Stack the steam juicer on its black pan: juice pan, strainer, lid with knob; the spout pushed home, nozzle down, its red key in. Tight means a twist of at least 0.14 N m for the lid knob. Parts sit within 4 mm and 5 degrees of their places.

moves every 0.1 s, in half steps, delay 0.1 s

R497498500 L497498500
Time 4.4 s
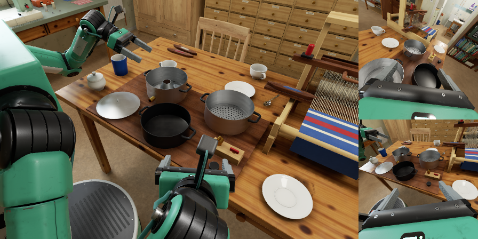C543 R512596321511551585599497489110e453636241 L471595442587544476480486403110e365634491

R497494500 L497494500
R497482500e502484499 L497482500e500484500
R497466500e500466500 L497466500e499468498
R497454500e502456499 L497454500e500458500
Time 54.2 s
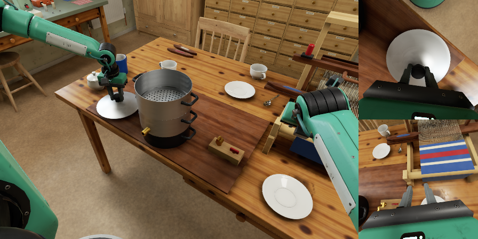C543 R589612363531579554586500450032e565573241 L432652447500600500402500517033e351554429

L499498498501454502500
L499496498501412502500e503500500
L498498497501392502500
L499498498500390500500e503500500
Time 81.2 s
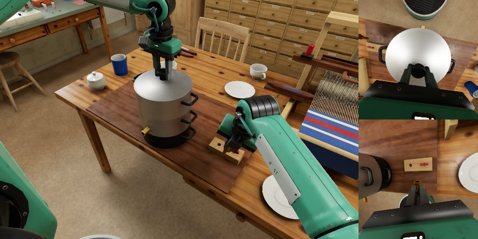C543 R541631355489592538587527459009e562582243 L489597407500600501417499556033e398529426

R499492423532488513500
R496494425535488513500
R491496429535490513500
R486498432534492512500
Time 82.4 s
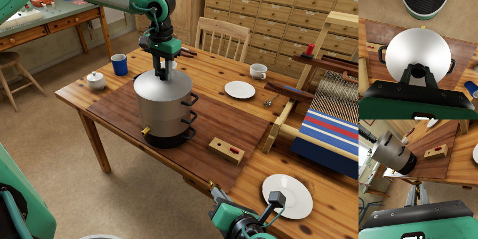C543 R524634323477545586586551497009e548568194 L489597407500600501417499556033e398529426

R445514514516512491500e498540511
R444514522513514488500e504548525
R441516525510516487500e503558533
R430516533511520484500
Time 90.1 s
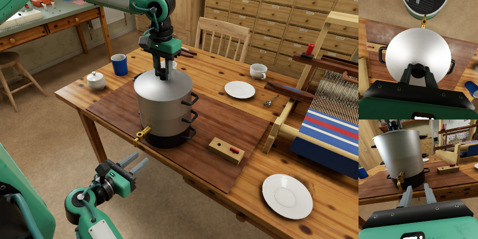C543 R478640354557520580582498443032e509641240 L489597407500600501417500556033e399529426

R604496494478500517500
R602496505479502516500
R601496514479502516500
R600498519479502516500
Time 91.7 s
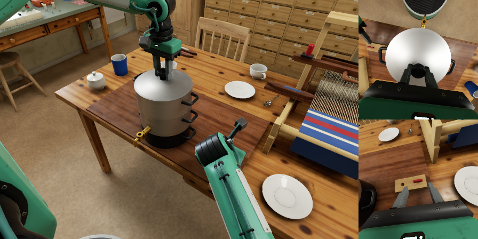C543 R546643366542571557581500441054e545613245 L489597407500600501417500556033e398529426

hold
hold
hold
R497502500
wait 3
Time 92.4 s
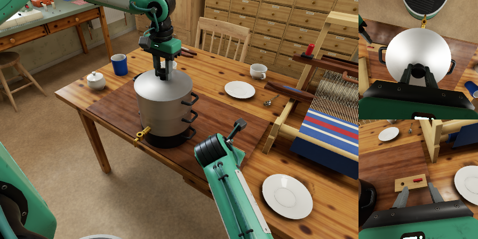C543 R546643366542571557581500441054e545613245 L489597407500600501417500556033e398529426

R506510511500498500500
R511520522
R516530528500498500500
R519534528
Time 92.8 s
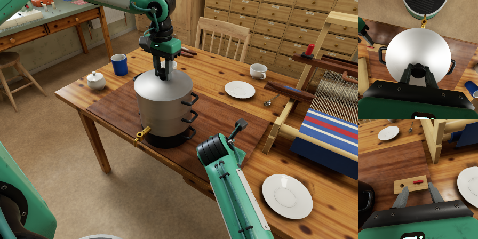C543 R548647369541571558581500442054e545614247 L489597407500600501417500556033e398529426

R517530525
R512522519
R507514512
R503508508
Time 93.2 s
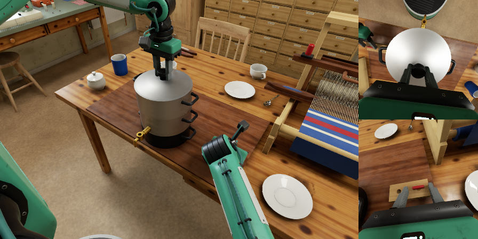C543 R551653374541571558582500442054e544616250 L489597407500600501417500556033e398529426

hold
R501502502500498500500
R501502502500498500460
R501502502500500500460
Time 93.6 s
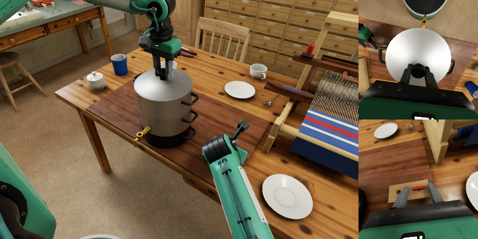C543 R551653374541571558582500443051e544615251 L489597407500600501417500556033e398529426

R498502501500500500460
R498502501500500500467
hold
hold
R498482501
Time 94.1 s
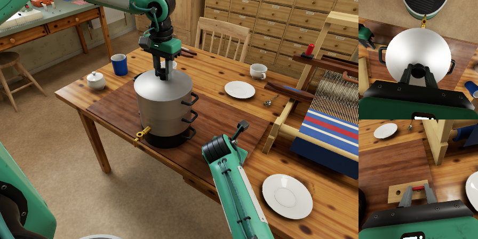C543 R551653374541570558582499442033e544616251 L489597407500600501417500556033e398529426

R497460500
R489446498
R474446495
R447450490
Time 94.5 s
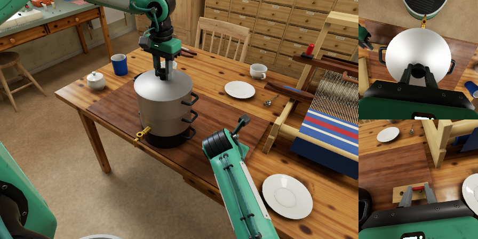C543 R550645374541571558582500442033e546613252 L489597407500600501417500556033e398529426

R422454486e488514514
R405460484
R398464482
R397472483
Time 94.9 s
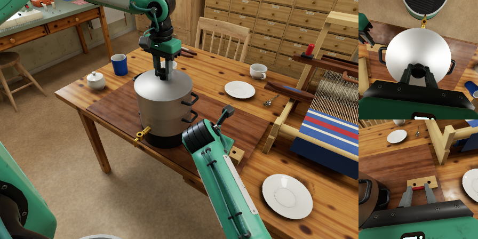C543 R532635371541570558582500442033e543617256 L489597407500600501417500556033e398529426

R396476486
R394478490
R394478493e455532557
R393480498e448534564
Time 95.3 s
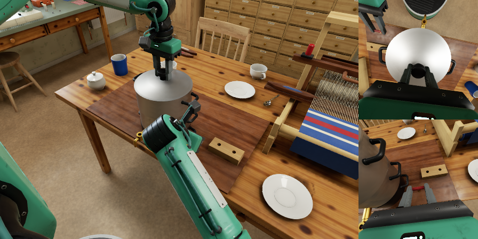C543 R510629368541570558582500442033e535623266 L489597407500600501417500556033e398529426

R394484505e444530572
R394486515e439524579
R394486523500498500500e433518581
R401490528e432512576
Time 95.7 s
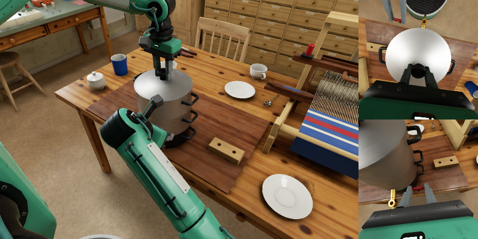C543 R486626370541570558582500442033e521628283 L489597407500600501417500556033e399529426

R413494531e436508568
R437500530e452504549
R460504523
R481504512
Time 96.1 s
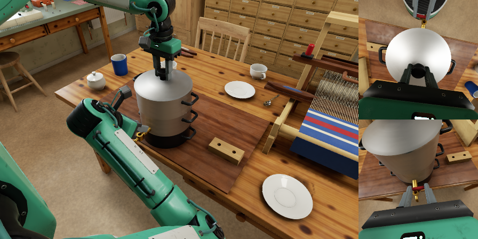C543 R470625377541570558582500442033e511629295 L489597407500600501417500556033e399529426

hold
hold
hold
hold
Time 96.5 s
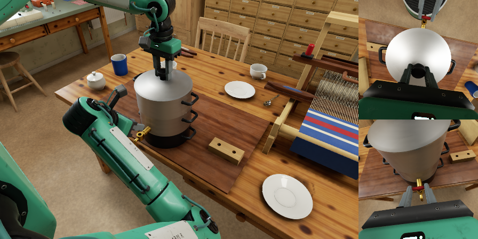C543 R468625378541570558582500443033e510629295 L489597407500600501417500556033e399529426

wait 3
R502500499
hold
R502498499
hold
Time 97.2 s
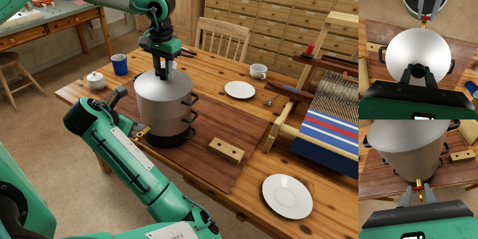C543 R468625378541570558582500443033e510629295 L489597407500600501417500556033e399529426

hold
R500500500
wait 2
R501508502
R501516502501500502500
R501516502
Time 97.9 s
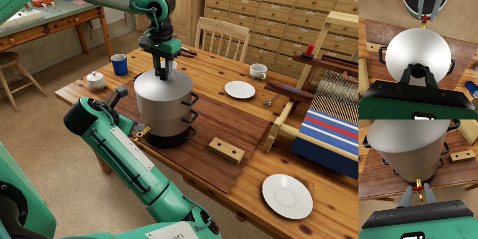C543 R469627378541570558582500443033e511630294 L489597407500600501417500556033e399529426

R500510500
R500508500
R500510500
R500512500
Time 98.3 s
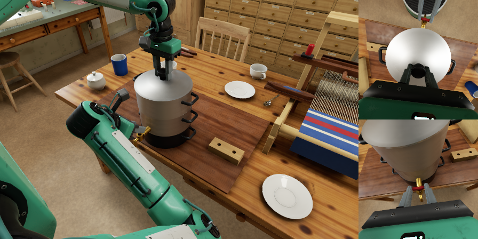C543 R469629378540570559582501443033e511630293 L489597407500600501417500556033e399529426

R499512498
R500514497
R502516499
R502512499
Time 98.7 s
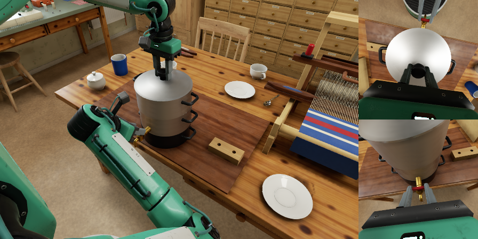C543 R469632378541570559582501443033e511631291 L489597407500600501417500556033e399529426

hold
hold
hold
R501516502502500499500 L496522498
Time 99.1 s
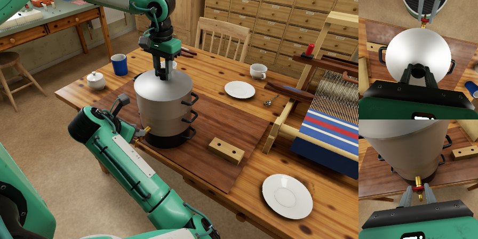C543 R469632378541570559582501443033e511631291 L489597407500600501417500556033e399529426

R502528503503500498500
R502532503503500498500 L496524498
R502530503502500499500
R504526505500500500500
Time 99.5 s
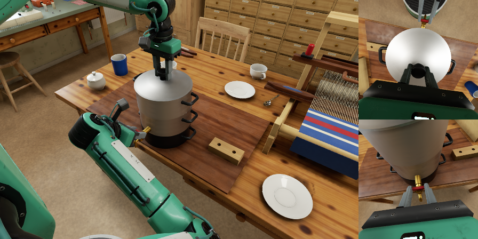C543 R468635378543566562582501443033e512632289 L489597407500600501417500556033e399529426

hold
L498526501
hold
hold
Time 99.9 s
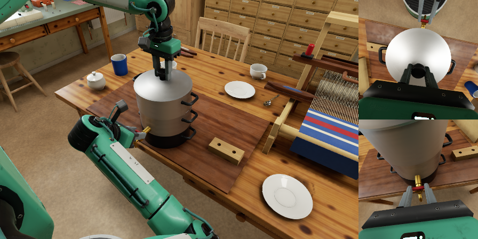C543 R468635378543565563582501443033e512632289 L489597407500600501417500556033e399529426

hold
R502516503492500503500
R502508503491500504500
R501500502492498506500
R502496499492498506500
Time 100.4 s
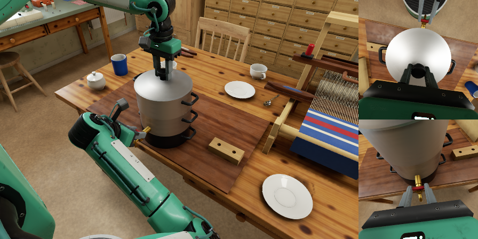C543 R469635378541568560582501443033e512632290 L489597407500600501417500556033e399529426

R500494500
R499494498
hold
hold
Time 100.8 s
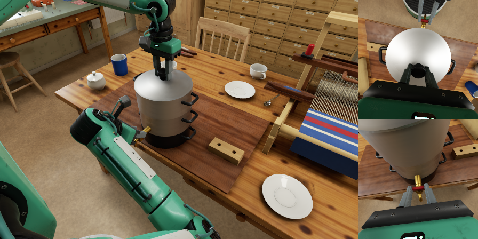C543 R469634378540570559582501443033e511631290 L489597407500600501417500556033e399529426

hold
R500498500 L497512500
R500500500500502500521 L497502500500500500525
L497498500
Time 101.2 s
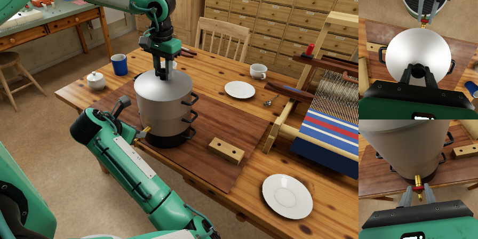C543 R469634378540570559582501443043e511631291 L489598408500600501417500556046e398529426

R499500498502500499500
hold
R498498494 L499494496
R492486486 L500480497
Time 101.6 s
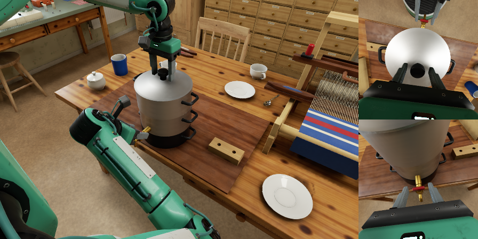C543 R468634378541570559582501443054e511631291 L489597408500600501417500556058e398529426

R486474475 L500462497
R486466465 L499444498
R494462459503500498500e501502494 L494432499e495468494
R519466453510500493500 L478438507e480472497
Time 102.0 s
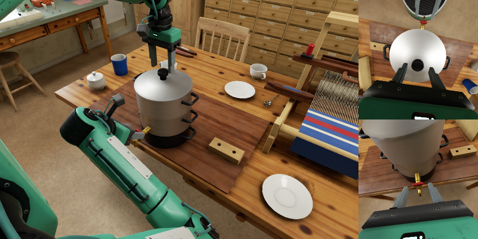C543 R466627372541569560582501443054e510631291 L488586408500600500417500556058e397524425

R547472447514500489500 L458448517e460480503
R562474443518500487500 L445454527e445486507
R563474444519500485500 L439456529e441486505
R549478455517500490500 L450466523
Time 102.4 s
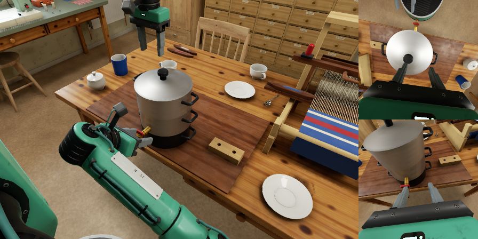C543 R478621360546557568582501443054e523629278 L477575413500600501417500556058e385519426

R530486470510502493500 L467476513
R515494486 L484488505
R506498495502500499500
hold
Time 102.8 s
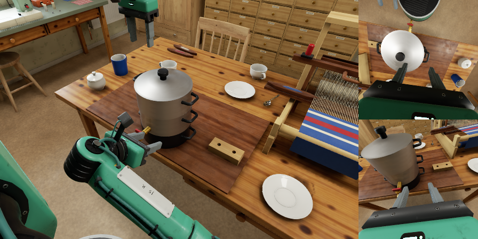C543 R482619356548552570582501443054e528627273 L473572416500600500417500556058e380519426

L500498497
hold
hold
L502498496
R498500497
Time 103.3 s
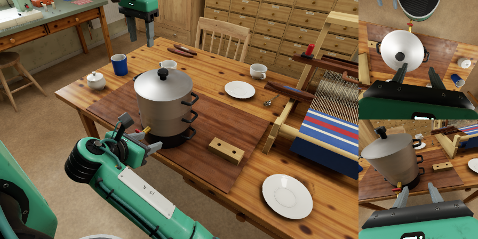C543 R482619356548552570582501443054e528627273 L473572416500600501417500556058e380518426

hold
hold
R499498498
hold
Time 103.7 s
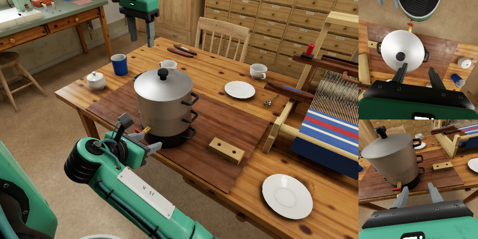C543 R482619356548552570582501443054e528627273 L473572416500600501417500556058e380518426

hold
hold
hold
hold
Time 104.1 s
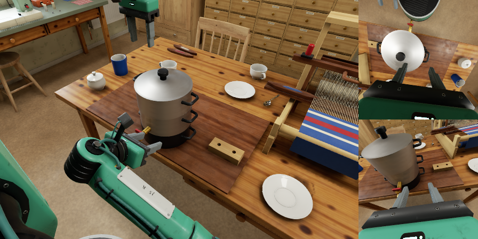C543 R482619356548552570582501443054e528627273 L473572416500600501417500556058e380518426

hold
hold
hold
hold
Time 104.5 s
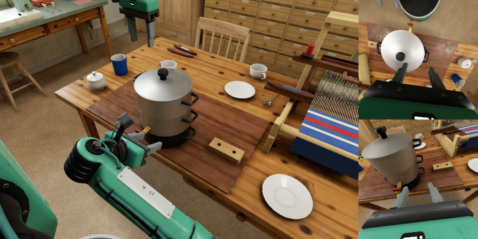C543 R482619356548552570582501443054e528627273 L473572416500600501417500556058e380518426

done
